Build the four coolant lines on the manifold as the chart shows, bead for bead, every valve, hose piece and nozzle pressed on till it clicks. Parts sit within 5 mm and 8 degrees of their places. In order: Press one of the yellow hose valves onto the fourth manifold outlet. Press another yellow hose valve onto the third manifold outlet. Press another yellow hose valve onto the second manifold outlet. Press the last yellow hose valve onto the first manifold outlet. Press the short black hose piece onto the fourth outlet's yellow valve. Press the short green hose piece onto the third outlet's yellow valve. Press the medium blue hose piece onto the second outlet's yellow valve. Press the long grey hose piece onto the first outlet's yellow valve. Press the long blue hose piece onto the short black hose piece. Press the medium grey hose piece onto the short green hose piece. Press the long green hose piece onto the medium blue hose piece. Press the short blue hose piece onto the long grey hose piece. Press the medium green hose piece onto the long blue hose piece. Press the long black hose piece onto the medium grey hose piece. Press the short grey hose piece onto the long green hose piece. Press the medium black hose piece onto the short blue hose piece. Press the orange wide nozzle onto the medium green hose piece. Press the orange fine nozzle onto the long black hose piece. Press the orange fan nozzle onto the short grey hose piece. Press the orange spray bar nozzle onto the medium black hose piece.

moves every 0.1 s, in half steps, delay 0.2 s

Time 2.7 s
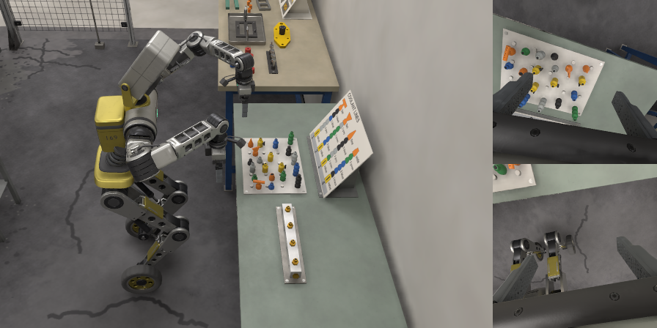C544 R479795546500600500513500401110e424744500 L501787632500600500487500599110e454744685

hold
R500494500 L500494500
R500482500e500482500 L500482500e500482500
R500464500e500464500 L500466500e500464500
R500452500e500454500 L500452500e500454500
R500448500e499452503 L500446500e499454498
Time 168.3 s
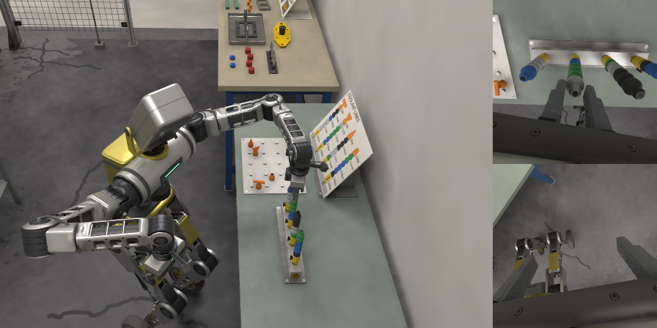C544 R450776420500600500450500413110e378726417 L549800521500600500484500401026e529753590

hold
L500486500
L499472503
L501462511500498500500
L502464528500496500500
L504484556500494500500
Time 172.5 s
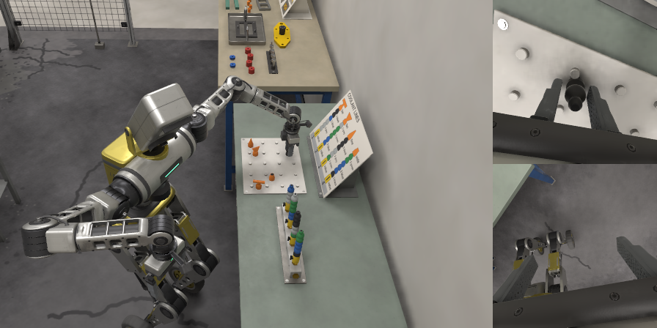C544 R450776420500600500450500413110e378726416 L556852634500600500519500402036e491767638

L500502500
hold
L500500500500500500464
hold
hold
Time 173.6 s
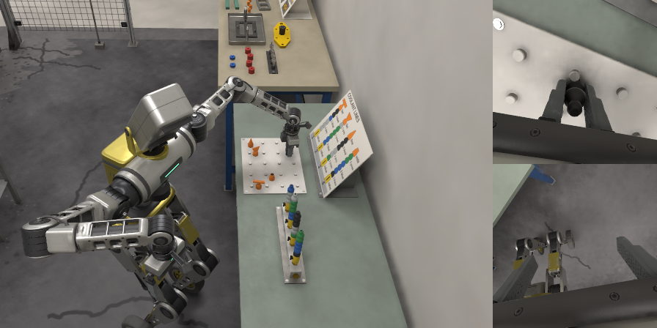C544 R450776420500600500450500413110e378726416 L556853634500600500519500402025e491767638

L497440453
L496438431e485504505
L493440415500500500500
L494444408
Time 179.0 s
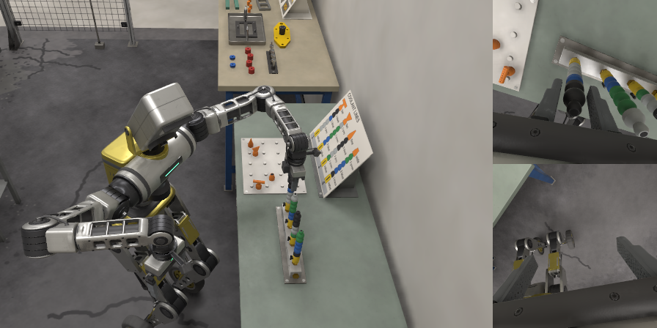C544 R450776420500600500450500413110e378726416 L548808542500600501519501402035e522757608

L499418503
L496424515
L492446530
L486484551
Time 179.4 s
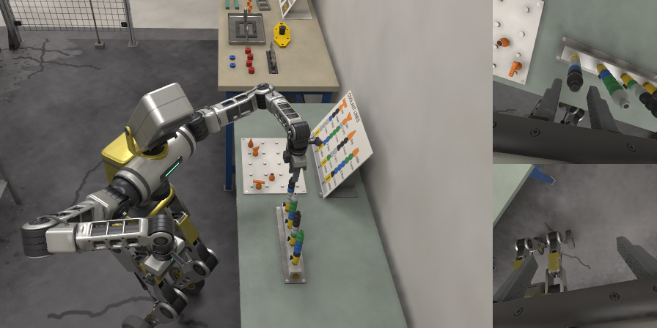C544 R450776420500600500450500413110e378726416 L548794542500600500518500402035e522754607

L483520566
L480552574
L479570577
L479580577
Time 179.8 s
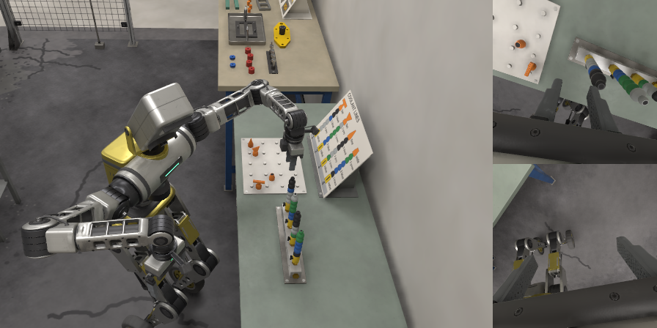C544 R450776420500600500450500413110e378726416 L545793554500600500519500402035e517755615

L481580576
L480580574
L480582574
L482582573
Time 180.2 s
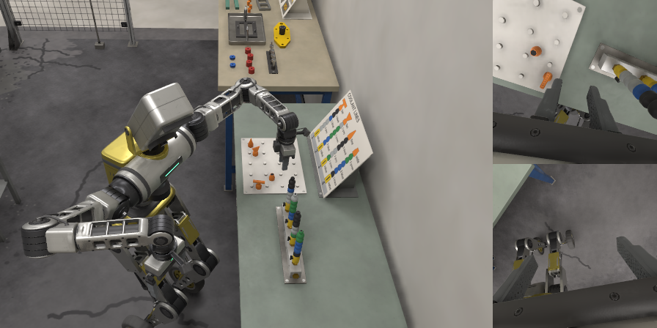C544 R450776420500600500450500413110e378726416 L541810570500600500519500402035e505762629

L483582570e436518533
L484580563e445518524
L486576553
L488564541
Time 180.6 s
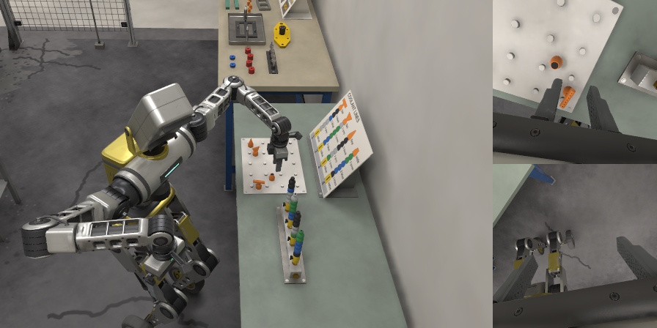C544 R450776420500600500450500413110e378726416 L537828586500600500519500402035e491766638

L491554528
L496536515
L498524505
hold
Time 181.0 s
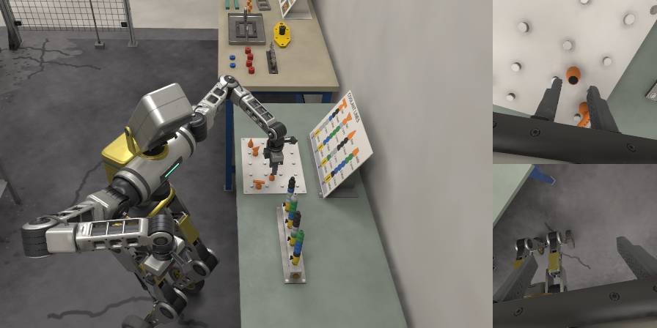C544 R450776420500600500450500413110e378726416 L535841594500600500519500402035e485768641

hold
hold
hold
L502514499
L502528499
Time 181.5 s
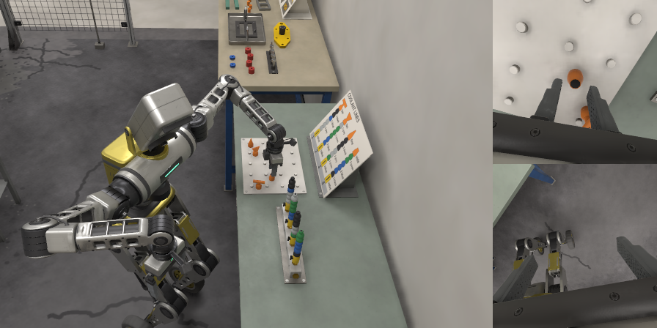C544 R450776420500600500450500413110e378726416 L535843594500600500519500402035e485767641

L501532502
L498530501
L500524500
L500514500
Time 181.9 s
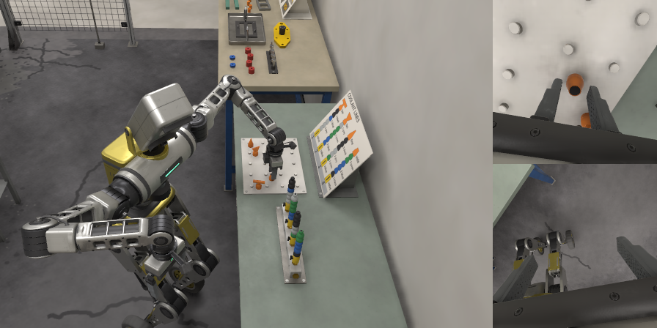C544 R450776420500600500450500413110e378726416 L535849594500600500519500402035e487767640

L500506500
hold
L500500500
L500500500500500500464
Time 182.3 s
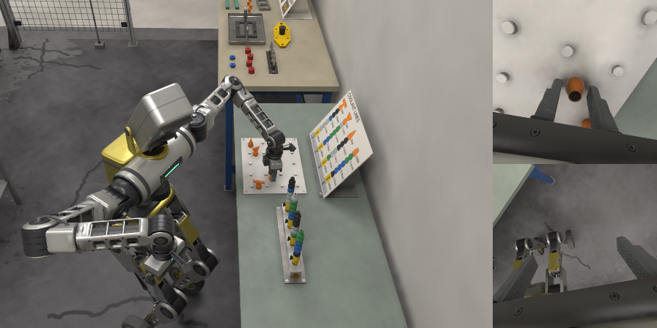C544 R450776420500600500450500413110e378726416 L535851594500600500519500402035e488767640

hold
hold
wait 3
L500486500
L500466500
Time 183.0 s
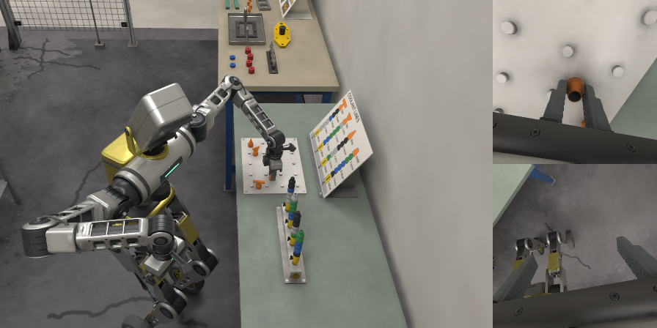C544 R450776420500600500450500413110e378726416 L535851594500600500519500402023e488767640

L499438498
L501416497e474506510
L501400493e483510506
L501394488
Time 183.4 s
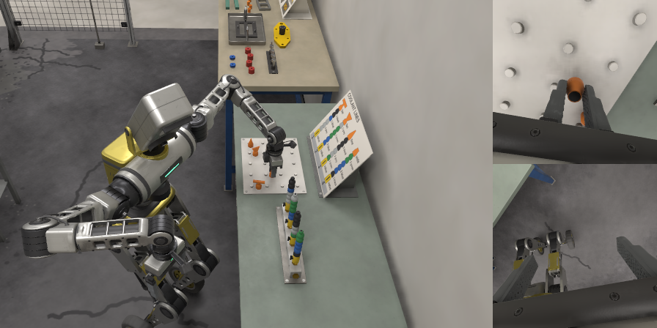C544 R450776420500600500450500413110e378726416 L535842594500600500519500402023e484767641

L502394481
L505394473
L506398462
L508404452
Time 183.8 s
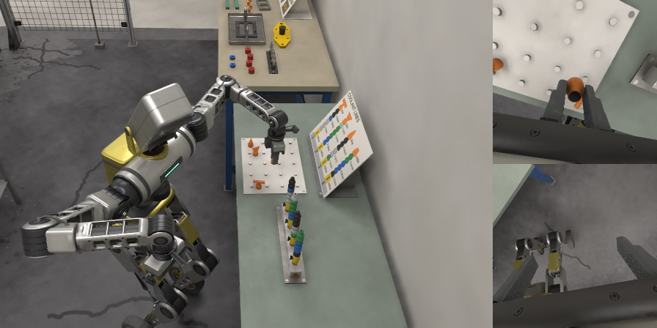C544 R450776420500600500450500413110e378726416 L536819591501600500519500402023e485768641

L509414436
L511426421
L514448409
L516466399
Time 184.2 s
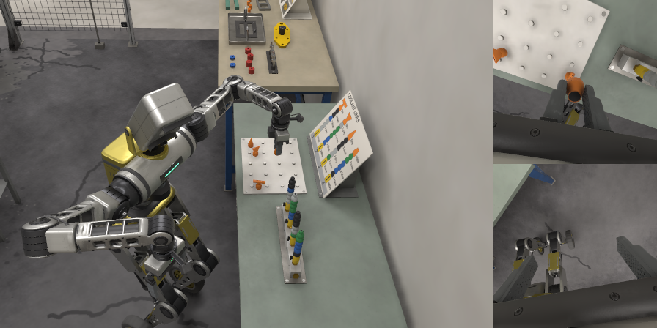C544 R450776420500600500450500413110e378726416 L537799579500600500519500402023e499763634

L516478393e573464430
L516484393e566462424
L516484393
L516486393
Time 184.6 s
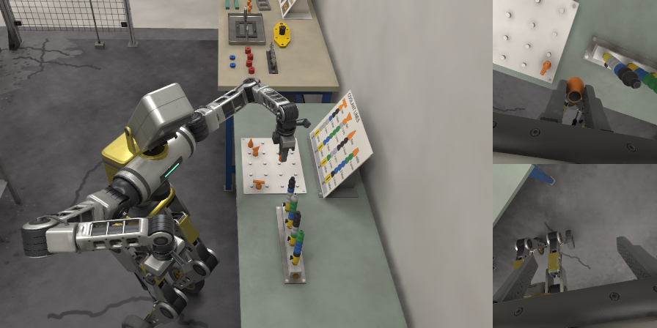C544 R450776420500600500450500413110e378726416 L540792560500600501519501402023e511758622

L516486393
L516486393
L517486392
L517486392
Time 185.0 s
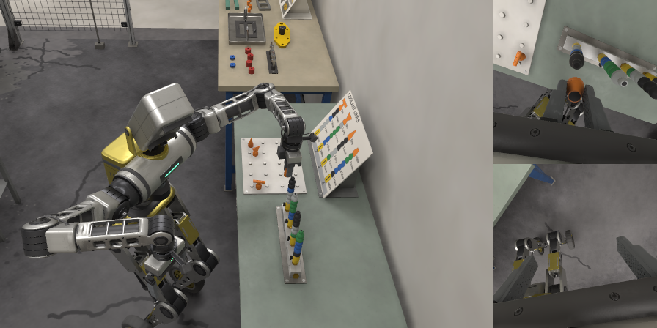C544 R450776420500600500450500413110e378726416 L543789537500600501519501402023e523752603

L516486393
L516486393
L516488393
L516492395
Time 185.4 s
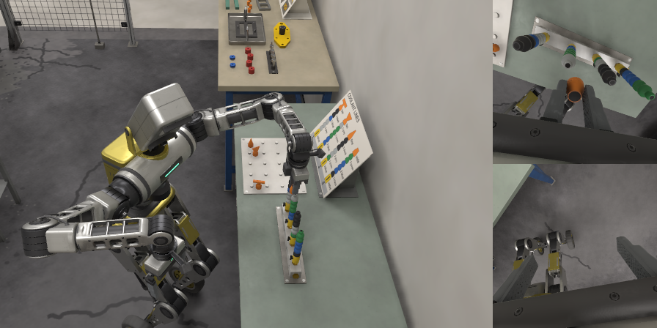C544 R450776420500600500450500413110e378726416 L546786514500600501519501402023e529748581

L518502403
L516512413
L511524435
L508530456
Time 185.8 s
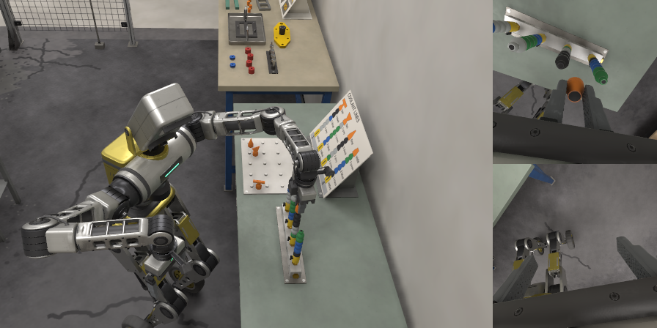C544 R450776420500600500450500413110e378726416 L549784491499600501519501402023e528746557

L508528479
L504520494
L502512499
hold
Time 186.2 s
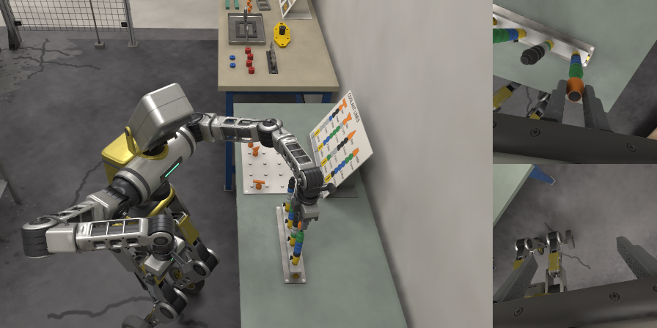C544 R450776420500600500450500413110e378726416 L551790480500600501519501402023e525748546

hold
hold
L499510503
L499522503
L500526500
